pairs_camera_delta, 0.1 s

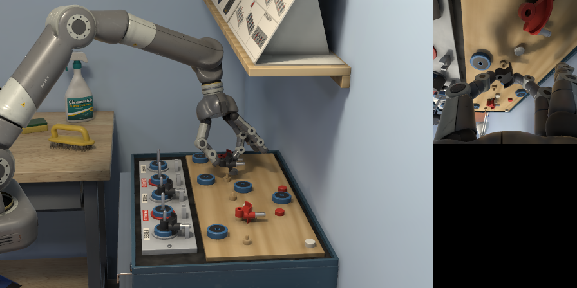R 25 32 1951, 18 98 10, 93 -21 32, 34, tips 0 -31 175, 30 108 170, 0 27 178, -30 104 172. Base. Camera 799, 2 -94 -35

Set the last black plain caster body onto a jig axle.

position x=-36 y=-21 z=+7 rotation rx=-0.1 ry=+0.0 rz=+0.0 grip=-15 thumb thumb_x=+0 thumb_y=+13 thumb_z=-4 index index_x=+0 index_y=-1 index_z=+1 middle middle_x=+0 middle_y=-19 middle_z=-6 ring ring_x=+0 ring_y=-7 ring_z=+3 | base forward=+0 left=+0 turn_left=+0.0
